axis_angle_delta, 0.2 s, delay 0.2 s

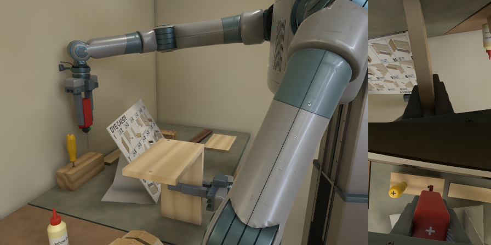R 775 -195 228, 2 -2 -100, -27 -96 1, 42. L 405 62 119, 96 -27 -1, 27 96 0, 15. Base. Camera 318 790 538, 7 -95 -30, -100 -8 0

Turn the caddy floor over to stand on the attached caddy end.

right position: 0.2 0.0 -2.4; rotation: 0.24 -0.87 0.43 1.1; gripper: 3.2
left position: 0.0 0.0 0.0; rotation: 0.59 -0.81 0.00 0.5; gripper: 0.0
base: 0.0 0.0 0.0
